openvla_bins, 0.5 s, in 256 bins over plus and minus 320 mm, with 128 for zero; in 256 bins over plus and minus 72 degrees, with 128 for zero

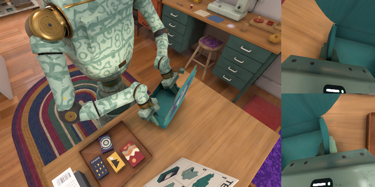R 87 147 776, 47 75 46, -56 66 -50, 9. L 216 -6 891, 49 75 43, -55 66 -51, 9. Base. Camera 746, 0 -61 -79

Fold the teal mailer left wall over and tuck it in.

128 128 128 128 128 128 10 128 128 128 128 128 128 1 124 125 123
